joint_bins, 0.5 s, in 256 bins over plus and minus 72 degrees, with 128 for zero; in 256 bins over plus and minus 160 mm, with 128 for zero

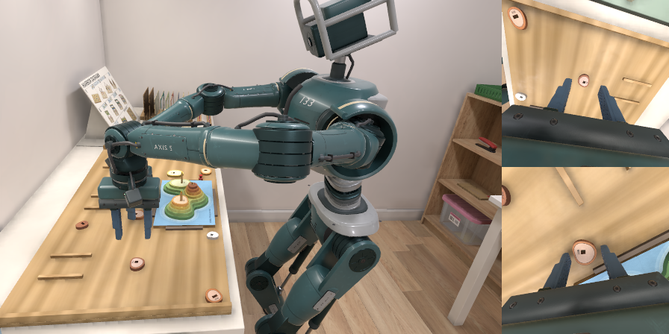R joints 87 -4 -108 46 -79 75 69, 563 21 30, 0 0 -100, -35 -94 0, 52. L joints 107 44 -114 85 104 -79 128, 527 270 133, 0 0 -100, 100 2 0, 47. Torso joints 396. Base. Camera 404 874 574, -17 -89 -42, -99 14 9

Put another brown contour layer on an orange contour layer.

126 127 128 126 128 127 128 61 128 128 128 128 128 128 128 108 128 128 128 128
